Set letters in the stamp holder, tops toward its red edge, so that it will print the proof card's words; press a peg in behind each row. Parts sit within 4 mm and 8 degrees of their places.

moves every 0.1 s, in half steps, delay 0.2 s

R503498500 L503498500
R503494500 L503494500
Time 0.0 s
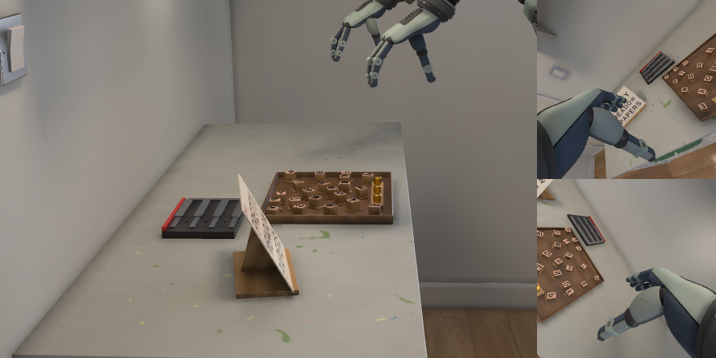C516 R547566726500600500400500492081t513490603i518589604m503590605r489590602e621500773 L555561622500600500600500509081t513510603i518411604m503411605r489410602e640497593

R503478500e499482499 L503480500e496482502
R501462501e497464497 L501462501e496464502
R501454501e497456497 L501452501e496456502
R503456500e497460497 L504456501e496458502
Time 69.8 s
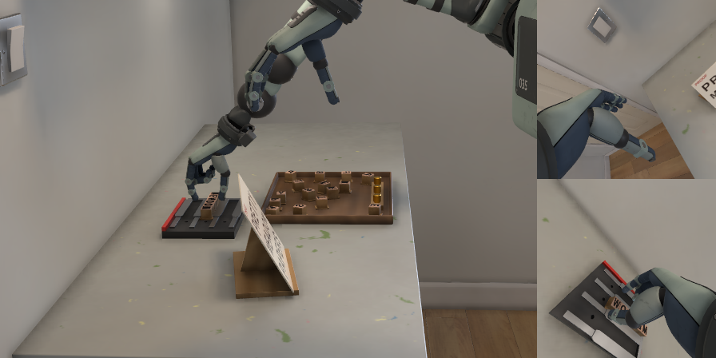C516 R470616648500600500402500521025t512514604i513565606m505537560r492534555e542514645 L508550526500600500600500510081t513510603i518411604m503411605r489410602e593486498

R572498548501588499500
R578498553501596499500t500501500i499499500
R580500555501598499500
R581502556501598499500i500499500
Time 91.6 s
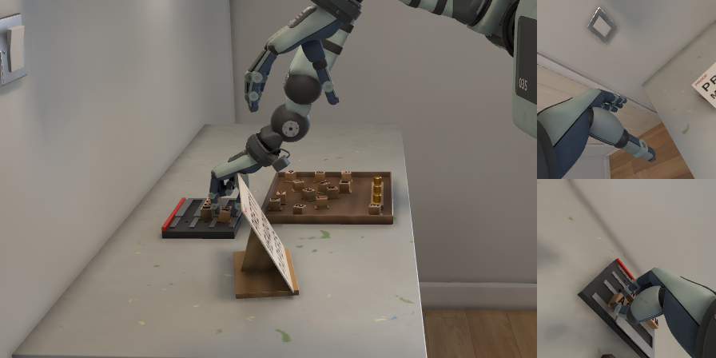C516 R477622644486599503402486511008t512525604i513553606m506538552r492536547e542516640 L507550526500600500600500510081t513510603i518411604m503411605r489410602e593486498

R497502500499498486500
hold
R501500499
hold
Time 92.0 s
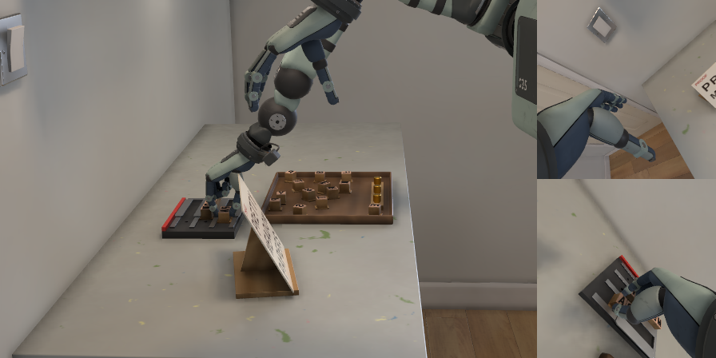C516 R477623644497600502401497510008t512525604i513553606m506538552r492536547e541516641 L507550526500600500600500510081t513510603i518411604m503411605r489410602e593486498

hold
Rt502509498i502489497
R501498501t501503499i501496499
Rt500499500i500501500
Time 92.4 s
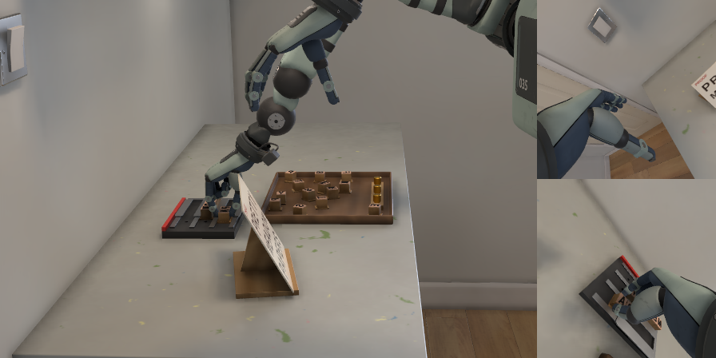C516 R477623644497600502401497510008t512525604i513553606m506538552r492536547e541516641 L508550526500600500600500510081t513510603i518411604m503411605r489410602e593486498

hold
R503498500i500501500
R501496499500502500500t500499500
R499498492503502497500t500497500i500503500
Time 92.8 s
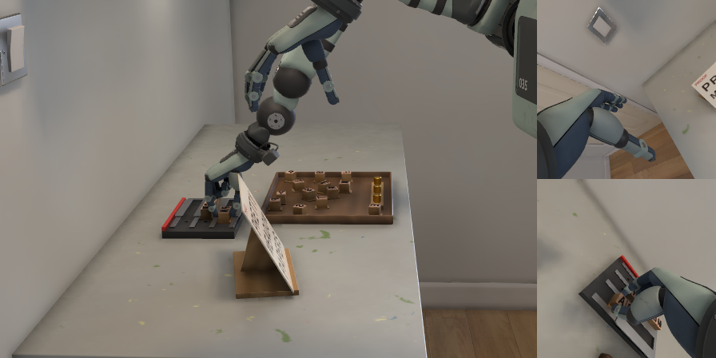C516 R477623644497600502401497510010t512524604i513554606m506538552r492536547e541516641 L507550526500600500600500510081t513510603i518411604m503411605r489410602e593486498

R500502484504504496500t500494500i500506499m500499503r500499502
R501504477507502495500i500505499m500499505r500499504
R500500476507500498500t501498501r500499504
R500498484m500500505r500499505
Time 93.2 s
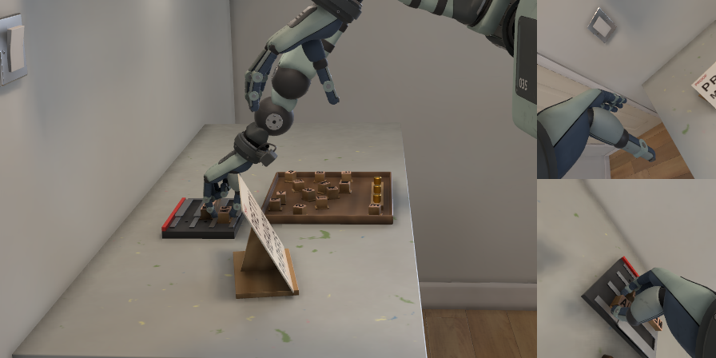C516 R477623642499600503401499512014t512521604i513557606m506538553r492536547e541516639 L508550526500600500600500510081t513510603i518411604m503411605r489410602e593486498

Rm500500505r500499504
Ri500499501r500499504
Rm500500503
Ri500499500
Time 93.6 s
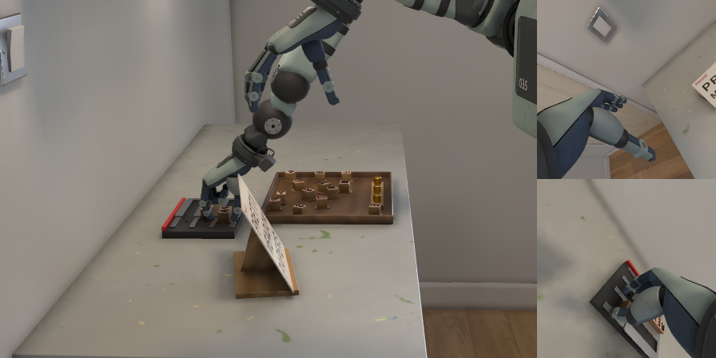C516 R476623638500600507401499512017t513519605i513560605m506537560r492534554e541517635 L508550526500600500600500510081t513510603i518411604m503411605r489410602e593486498

R501500501501500499500
Rt500505500i500496500
Rt500507499i500496500
R501500499i500495500
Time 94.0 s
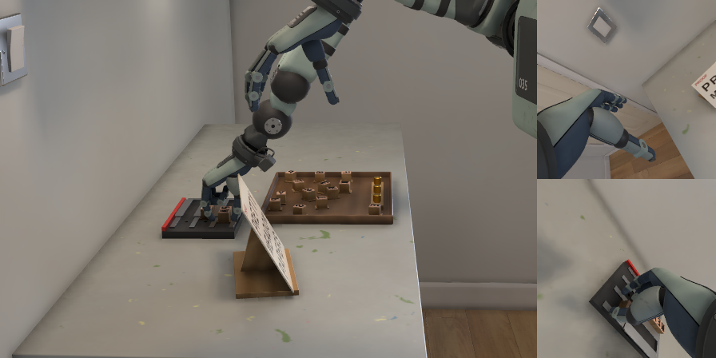C516 R476623639501600507401500512017t513519605i513559605m506537562r492534555e541517635 L507550526500600500600500510081t513510603i518411604m503411605r489410602e593486498

Rt500505500i500495500
Rt500503500i500495500
R503500500t500503500i500495500
R503500503t500504500i501494500
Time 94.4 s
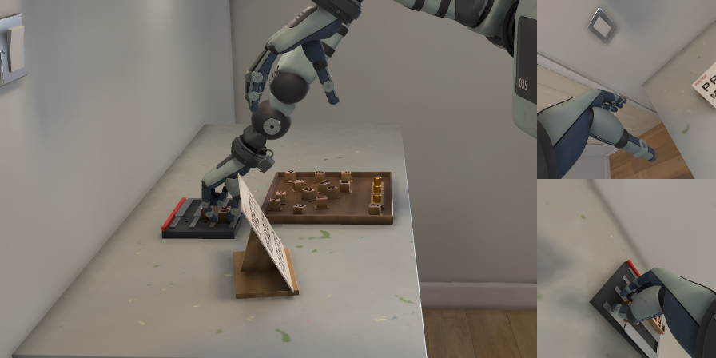C516 R476623638501600507401500512008t513526604i513554605m506537562r492534555e541517635 L507550526500600500600500510081t513510603i518411604m503411605r489410602e593486498

R503500503t500504500i501495500
R503500505t500504500i501494500
R503500505t500505500i501494500
R502500513
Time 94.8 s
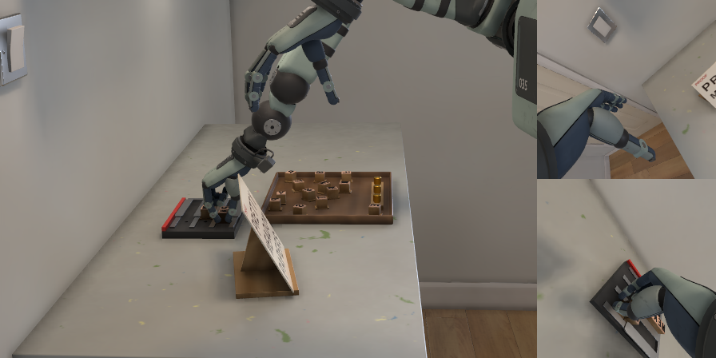C516 R476624638501600507401500512000t513530605i514547606m506537562r492534555e541517635 L507550526500600500600500510081t513510603i518411604m503411605r489410602e593486498

R504500520t500505500i500497499
R504500522t500503499i500496499
R504498520t500506498i500495498m500500498r500500498
R504498517t500505498i500496499
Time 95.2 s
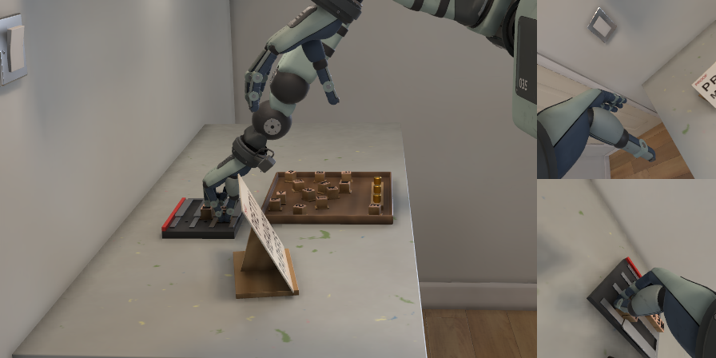C516 R477624641501600507401500512000t513533605i514542605m506537562r492534555e541517636 L507550526500600500600500510081t513510603i518411604m503411605r489410602e593486498

R502498515t500506498i501495498m500500497r500500498
R502498515m500500497r500500498
R502498515
R504498514r500501498
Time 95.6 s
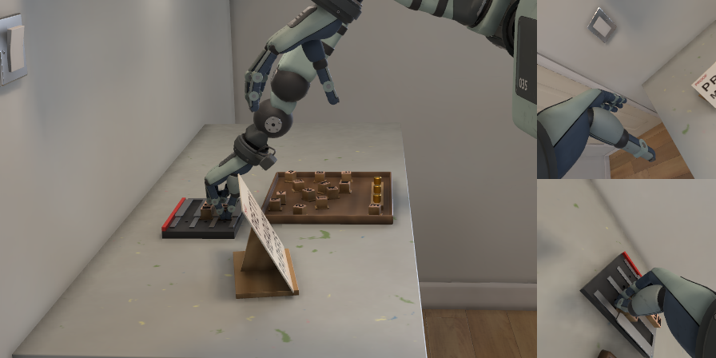C516 R477624645501600507401500512000t512534605i514543605m506537560r492534553e541517639 L508550526500600500600500510081t513510603i518411604m503411605r489410602e593486498

R503498508i501496499m500500499
R503498505t501504499
hold
R501496499
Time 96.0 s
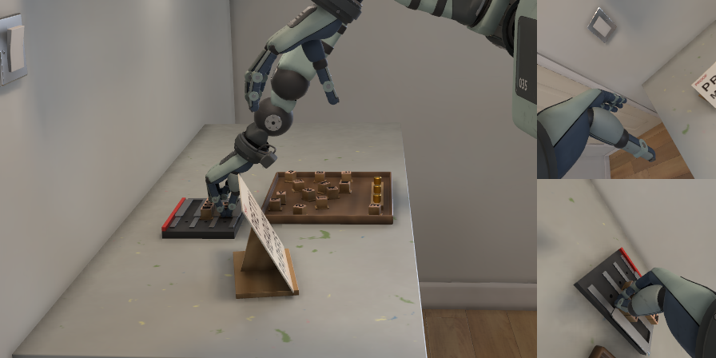C516 R477624647501600507401500512000t512534604i514543605m506537558r492535551e541517640 L507550526500600500600500510081t513510603i518411604m503411605r489410602e593486498

R501494493t500504498
R501494493
hold
hold
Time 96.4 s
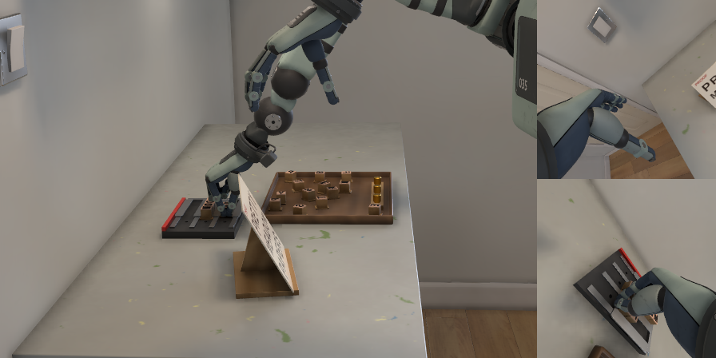C516 R477624647501600507401500512000t513534605i515543605m506537558r492535551e541517640 L507550526500600500600500510081t513510603i518411604m503411605r489410602e593486498

hold
R503486500t500502499i500498499
R503472500t500495500i499506501m500499502r500499502
R504464501500496500500t500488500i498516501m500499504r500499504
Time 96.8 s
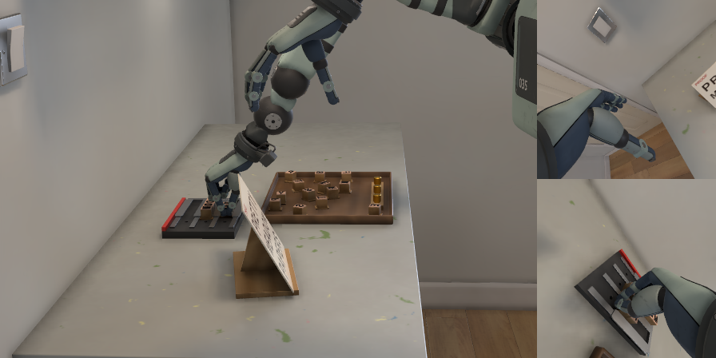C516 R477623646501600507401500512000t512534604i515542605m506537558r492535551e541516640 L507550526500600500600500510081t513510603i518411604m503411605r489410602e593486498

R509464505501486501500t500486500i498519501m499500505r500499504
R522476517507460501500t500489500i499514499
R536490529511432502500t500495500
R545498537513412503500
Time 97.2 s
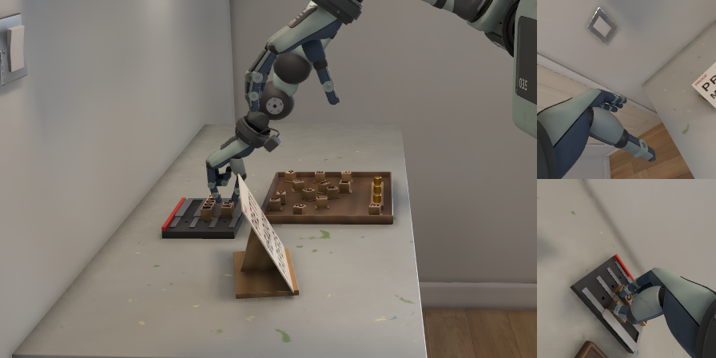C516 R479616648500600510400500498015t512520604i513558606m505537562r492534555e544509642 L508550526500600500600500510081t513510603i518411604m503411605r489410602e593486498

R549500541513404506500
R552502541513400512500
R553506539512400513500
R552510541509400514500
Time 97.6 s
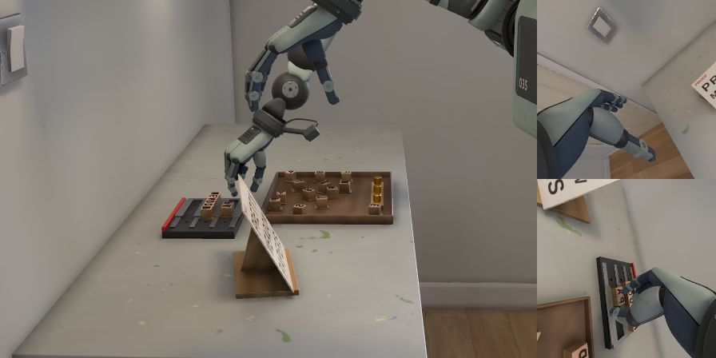C516 R489616656486598516424500435017t512519604i513560605m505537563r492534555e545510655 L508550527500600500600500510081t513510603i518411604m503411605r489410602e593486498

R549514541507404514500
R540514533504428511500
R527508521501454508500
R515504510500476506500
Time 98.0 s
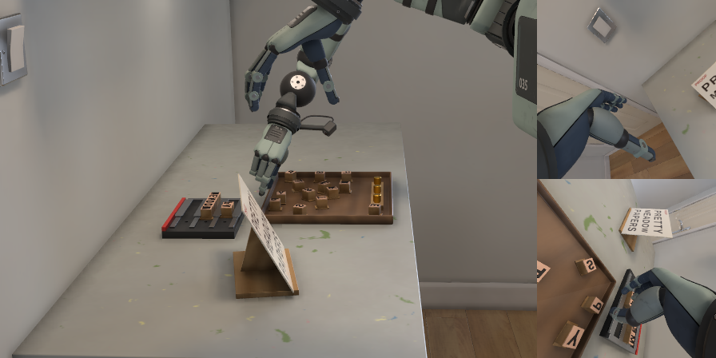C516 R497618663470595508475500403017t512519604i513560605m505537563r492534555e545516665 L507550527500600500600500510081t513510603i518411604m503411605r489410602e593486498

R507502504501488501500
R504500501
R503498500500498500500
hold
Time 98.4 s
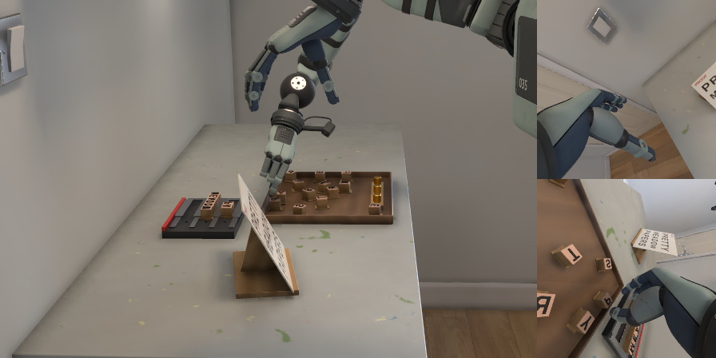C516 R500619665466594503492500400017t512519604i513560605m505537563r492534555e545521669 L508550527500600500600500510081t513510603i518411604m503411605r489410602e593486498

hold
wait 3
R503498497
hold
hold
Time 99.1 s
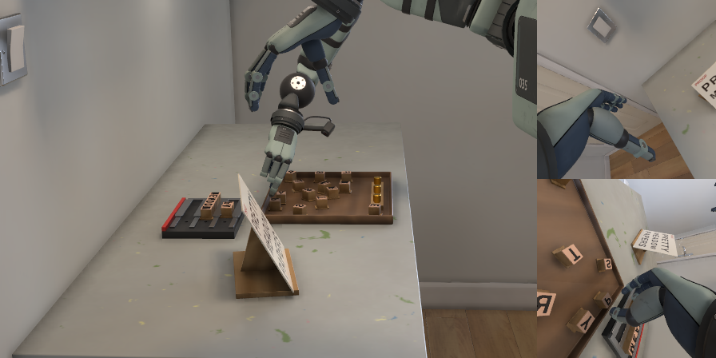C516 R500619665466594502493500400017t512519604i513560605m505537563r492534555e545521669 L507550527500600500600500510081t513510603i518411604m503411605r489410602e593486498

hold
R506500502500502500500
R510504506500504500500
R509506505
R506508502
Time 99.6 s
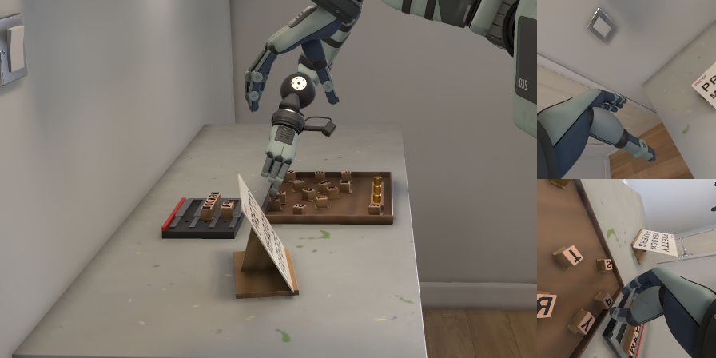C516 R501620665466594503491500400017t512519604i513560605m505537563r492534555e545521669 L507550527500600500600500510081t513510603i518411604m503411605r489410602e593486498

R503512500
R501516499
R501518499
R503516500
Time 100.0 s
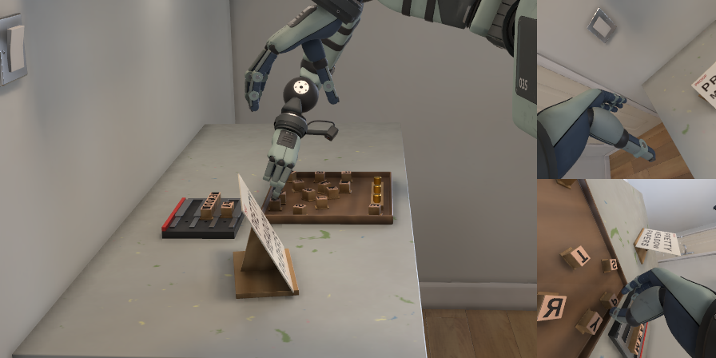C516 R501623666466594503491500400017t512519604i513560605m505537563r492534555e544523670 L507550527500600500600500510081t513510603i518411604m503411605r489410602e593486498

R503512500
R503508500
hold
hold
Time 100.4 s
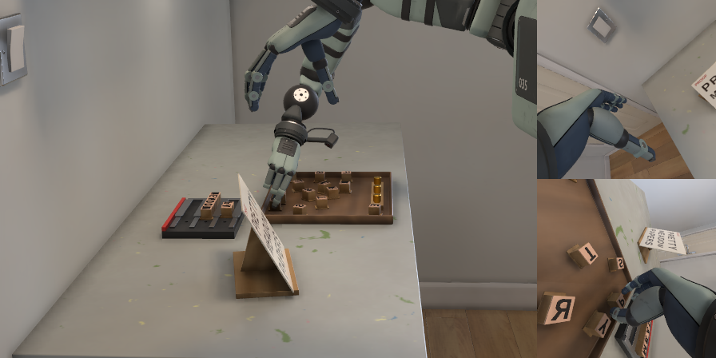C516 R501626666466594503491500400017t512519604i513560605m505537563r492534555e544526670 L507550527500600500600500510081t513510603i518411604m503411605r489410602e593486498

R501498499
hold
Rt500502500
Rt500505500i499497500
hold
Rt500504500i499496500
Rt500504500i500496500
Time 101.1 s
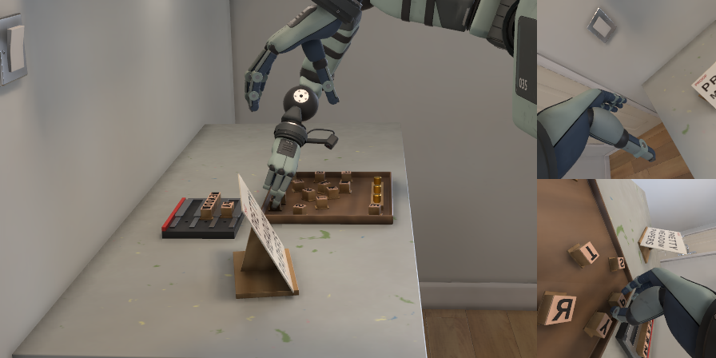C516 R501626666466594503491500400014t512522604i513559605m505537563r492534555e544526670 L507550527500600500600500510081t513510603i518411604m503411605r489410602e593486498

Ri500496500
Rt500503500i501495500
Rt500503500i501495500
Rt500501500i500498500
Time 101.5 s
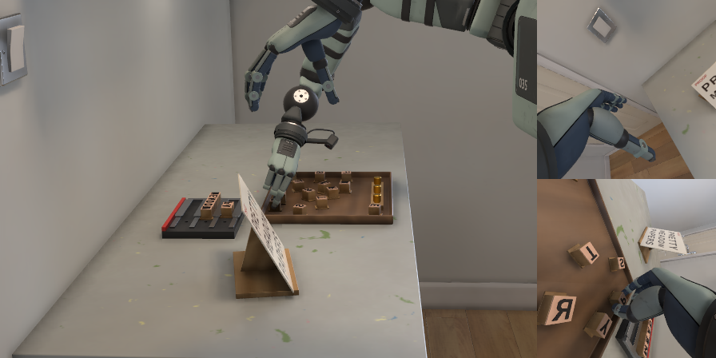C516 R501626666466594503491500400008t512526604i513555606m505537563r492534555e544526670 L507550527500600500600500510081t513510603i518411604m503411605r489410602e593486498

Rt501507498i501493498m500500498r500500499
Rt502512496i502488495m500500497r500500497
Rt501514496i502486495
Rt501514495i502486495m500500497
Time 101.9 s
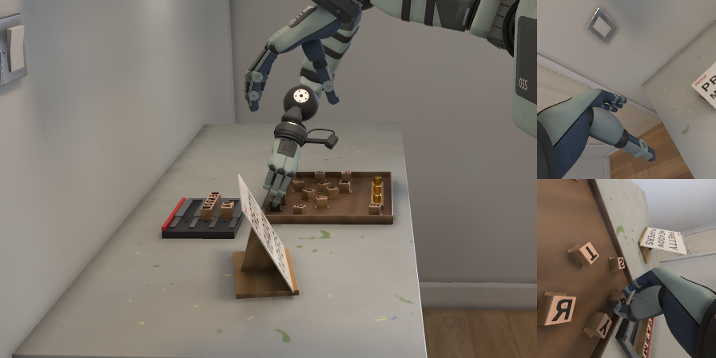C516 R501626666466594503491500400006t513527604i513553605m505537561r492534554e544526670 L507550527500600500600500510081t513510603i518411604m503411605r489410602e593486498

Rr500500498
Rm500500497r500500498
Rr500500498
hold
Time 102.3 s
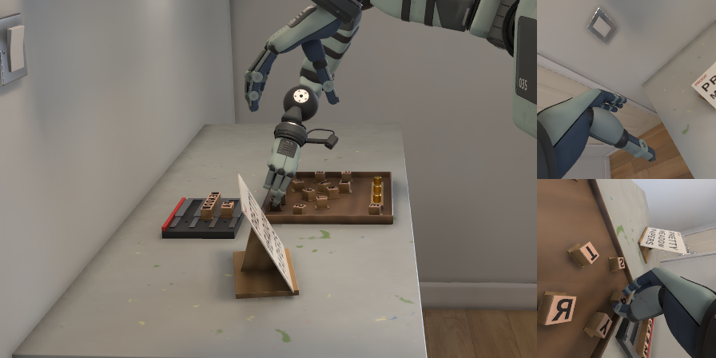C516 R501626666466594503491500400005t513527604i513552605m505537558r492534551e544526670 L507550527500600500600500510081t513510603i518411604m503411605r489410602e593486498

R503494500t502514496m500500498r500500498
R503480500
R501464499
R497450492m500500498r500501498
R486448480
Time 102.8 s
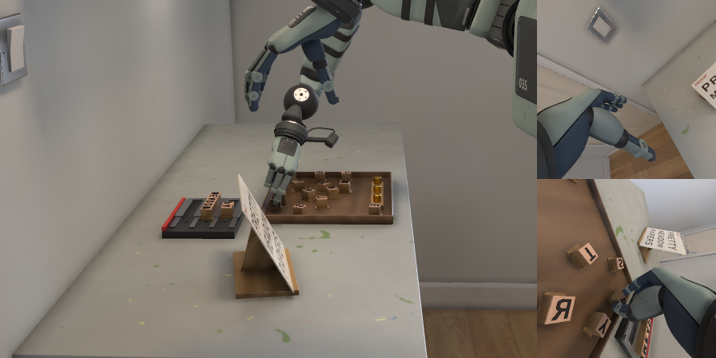C516 R501624666466594503491500400005t513527604i513552605m505537556r492534549e544524670 L507550527500600500600500510081t513510603i518411604m503411605r489410602e593486498

R462466450500502500500
R439490422500504500500m500501498r500501499
R426504408500504500500
R426506408501504501500
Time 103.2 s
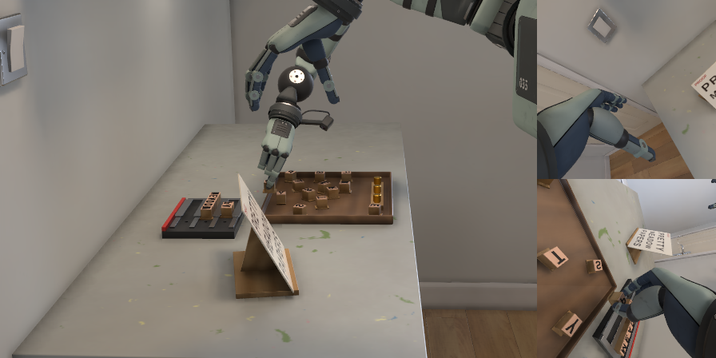C516 R497615661466594503490500400005t513527604i513552605m505537554r492535547e545517666 L508549527500600500600500510081t513510603i518411604m503411605r489410602e593486498

R440504423501504501500
R457502443
R475500467499502501500
R491500486
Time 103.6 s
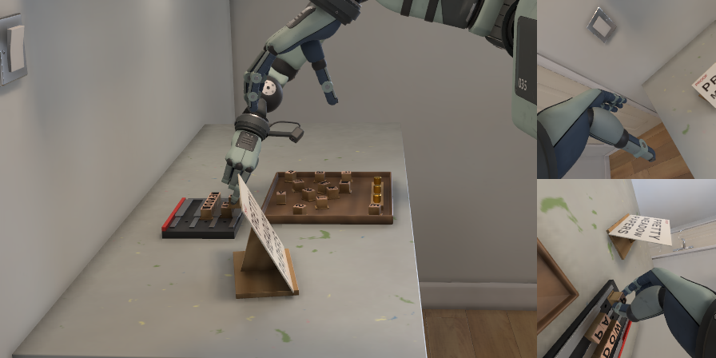C516 R481616642466594505488501401006t513527604i513552605m505538552r492535547e541522656 L507550526500600500600500510081t513510603i518411604m503411605r489410602e593486498

hold
hold
hold
hold
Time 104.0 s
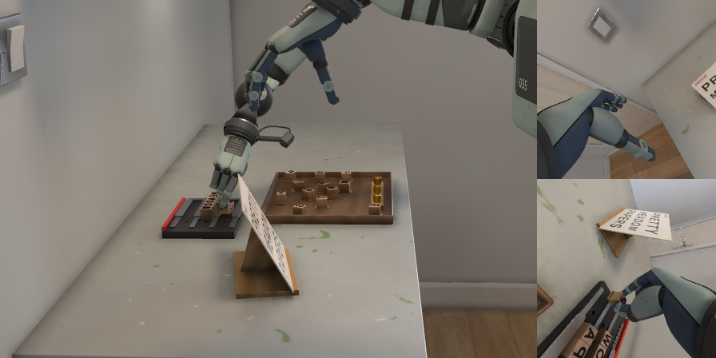C516 R477617638466594505487500401006t513527604i513552605m505538552r492535547e540524654 L508550527500600500600500510081t513510603i518411604m503411605r489410602e593486498

hold
R504498501
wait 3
R500506506502500507500
R498514511502498515500
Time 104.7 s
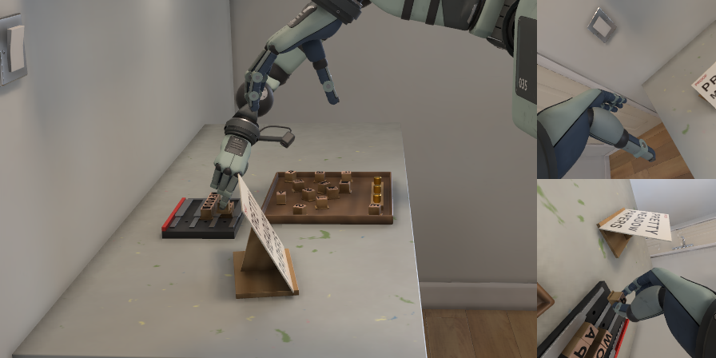C516 R478617638466594504487500401006t513527604i513552605m505538552r492535547e540523654 L507550526500600500600500510081t513510603i518411604m503411605r489410602e593486498

R501524508503498521500
R503528505503500521500
R504522501501500514500
R503510500
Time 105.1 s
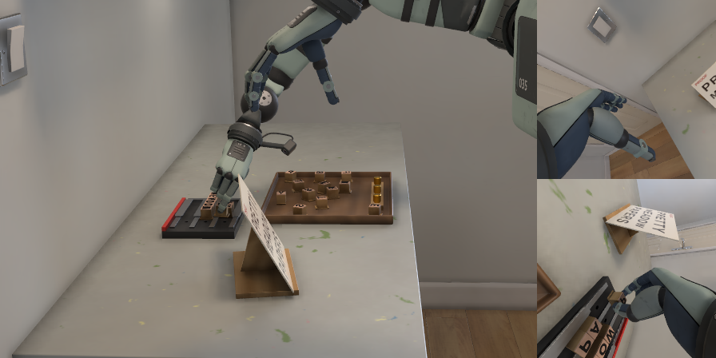C516 R477621639455589506488500401006t513527604i513552605m505538552r492535547e539526653 L507550526500600500600500510081t513510603i518411604m503411605r489410602e593486498

R506504500500500500500
R507500498500500494500
R505498497499500489500
R504498496498500485500
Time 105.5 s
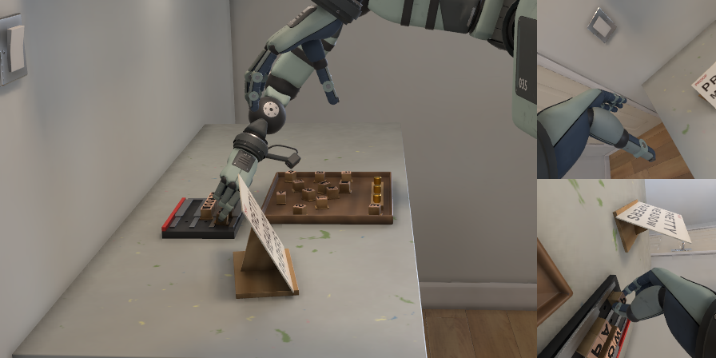C516 R477623640452588506488500401006t513527604i513552605m505538552r492535547e539527654 L507550526500600500600500510081t513510603i518411604m503411605r489410602e593486498

R501500496497500482500
R498502496497500482500
R498502496
R500502497
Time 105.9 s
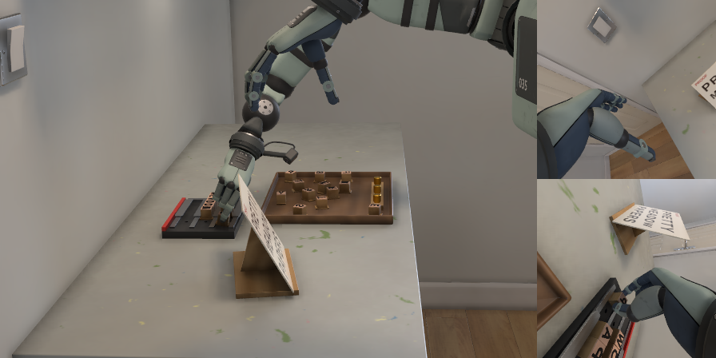C516 R477623639461592505488500401006t512527604i513552605m505538552r492535547e539528654 L507550526500600500600500510081t513510603i518411604m503411605r489410602e593486498

hold
hold
hold
Rt503511496i501490497r500501500
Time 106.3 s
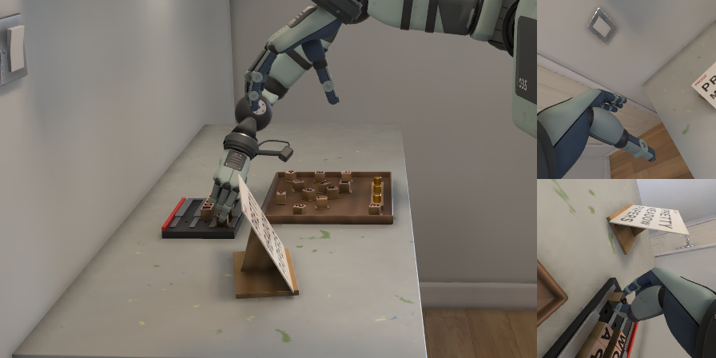C516 R477624639465594504488500401006t512527604i513552605m505538552r492535547e538530655 L508550527500600500600500510081t513510603i518411604m503411605r489410602e593486498

Rt501504499i500497499r500501500
R503498497t500499500i500501500r500499500
Rr500499500
Ri500501500
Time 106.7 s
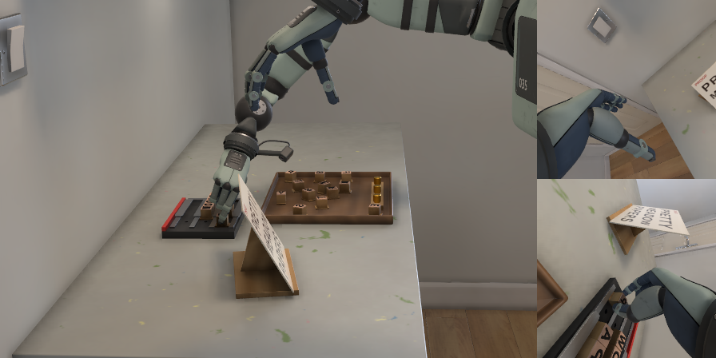C516 R477624639465594504488500401007t512526604i513552605m505538552r492536547e538530655 L508550527500600500600500510081t513510603i518411604m503411605r489410602e593486498

R503494500t501500500i500501500
R503484500t500497500i500503500
R501474501t500492500i500507500m500499502r500499502
R507466501501500499500t500490500i500510500m500500504r500499504
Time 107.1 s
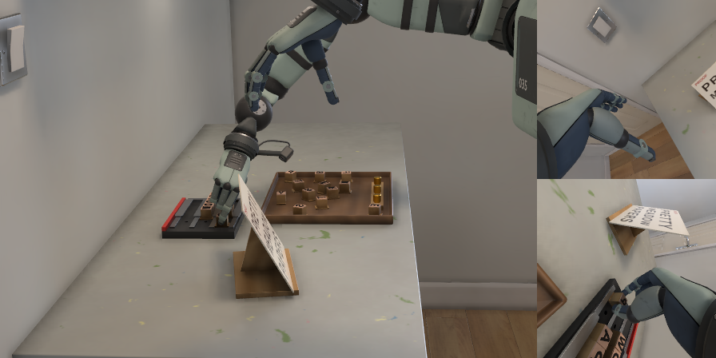C516 R477623638465594504488500401009t512525604i513554605m505538552r492535547e538530655 L507550526500600500600500510081t513510603i518411604m503411605r489410602e593486498

R519462503500502497500t501492500i500507500m500499507r500499505
R546472509498504493500t501496500m500499506r500499505
R577488515499506489500m500499506r500500505
R605496521498508485500
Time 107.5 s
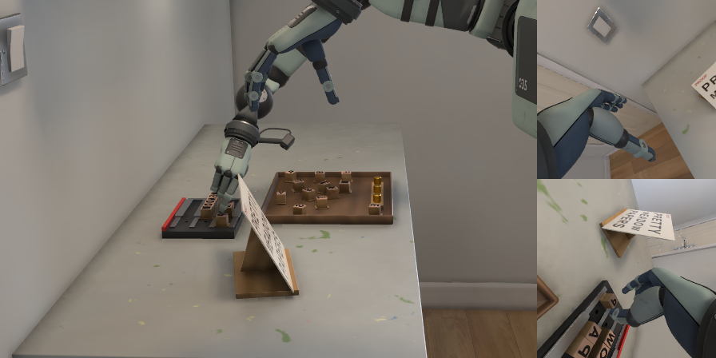C516 R478617638466594504487500401022t512516605i513563605m505537556r492534550e540523654 L507550526500600500600500510081t513510603i518411604m503411605r489410602e593486498

R620496524496510483500
R626498524497510482500
R626500524496510480500
R626502524496510480500
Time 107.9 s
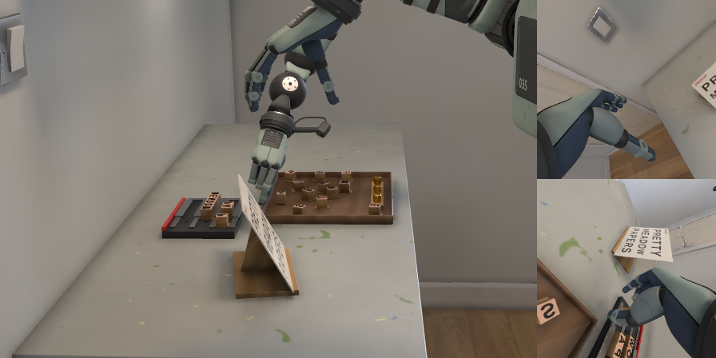C516 R499615642476597504481500402023t512515605i513564605m505536562r492534555e544513654 L508550526500600500600500510081t513510603i518411604m503411605r489410602e593486498

R625506525496510480500
R623510524495510482500
R615512521496508483500
R585510516496506486500
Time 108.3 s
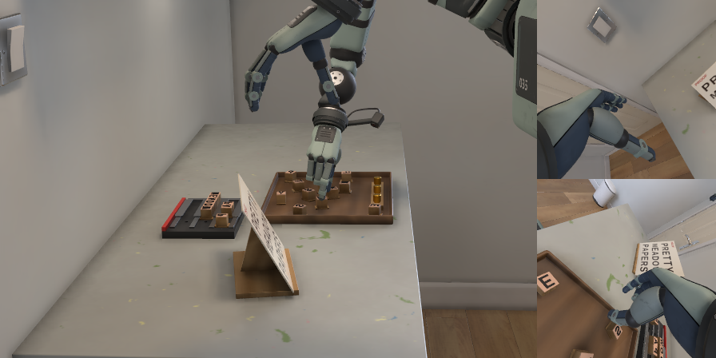C516 R530616648491600502472500404023t512514605i513564605m505536562r492534555e548507659 L508550526500600500600500510081t513510603i518411604m503411605r489410602e593486498

R550506510497504492500
R526504504
R514502502
hold
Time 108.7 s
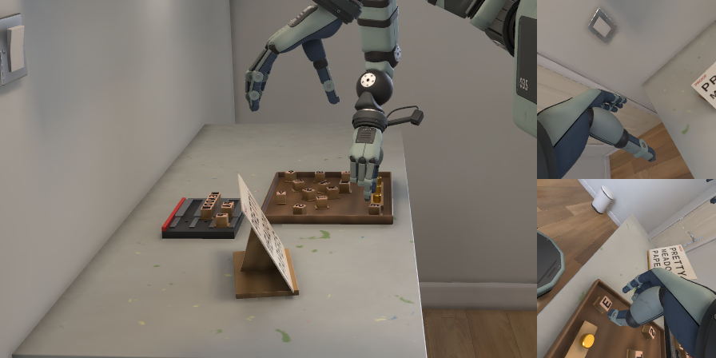C516 R546618651499600500468500405023t512514605i513564605m505536562r492534555e548508664 L508550527500600500600500510081t513510603i518411604m503411605r489410602e593486498

hold
hold
R503510503t500504500i500497500
R507520504t500506500i500495500
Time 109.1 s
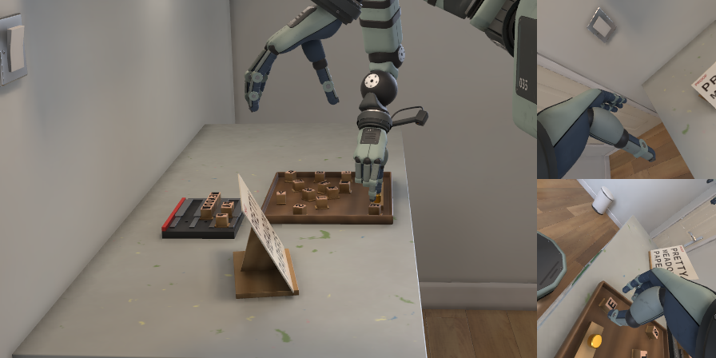C516 R547619651500600500468500405023t512514605i513564605m505536562r492534555e548508664 L507550526500600500600500510081t513510603i518411604m503411605r489410602e593486498

R507524504
R504524501t500505500i500495500
R501520499500498500500t500504500i500495500
R501514499t500504500i500495500
